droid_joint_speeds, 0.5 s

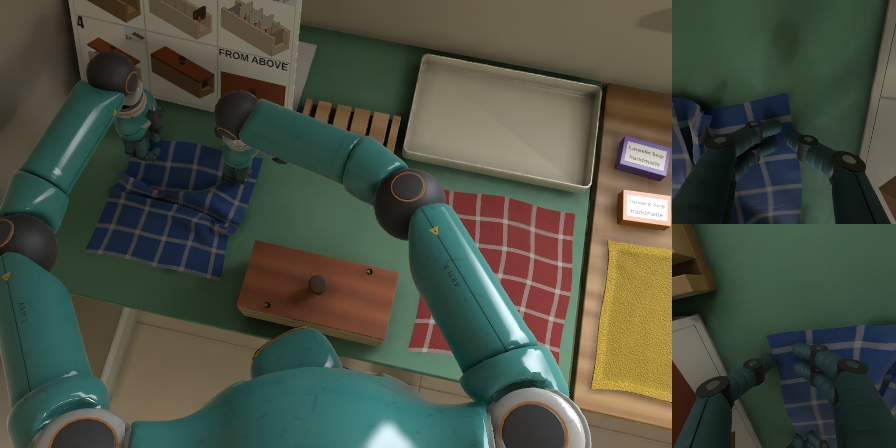R joints 93 5 -80 44 79 -69 -97, 554 113 20, 14 9 -99, -91 40 -9, 18, tips 0 -18 145, 12 17 147, -12 17 147. L joints 73 44 -56 55 -108 83 1, 603 285 16, 0 1 -100, 92 -39 0, 4, tips 0 9 143, 12 -11 145, -12 -14 145. Torso joints 464. Base. Camera 62 -32 1121, 31 -1 -95, -6 -100 -1

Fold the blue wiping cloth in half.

[-0.01, -0.01, 0.04, -0.17, -0.01, 0.09, -0.17, 0.86, 0.000, 0.000, 0.000, 0.000, 0.003, 0.000, 0.000, 0.000, 0.000, 0.11, -0.18, -0.01, -0.40, 0.01, -0.04, -0.18, 0.86, 0.000, 0.011, 0.004, 0.000, -0.009, 0.003, 0.000, -0.006, 0.002, 0.000, 0.000, 0.000, 0.000]
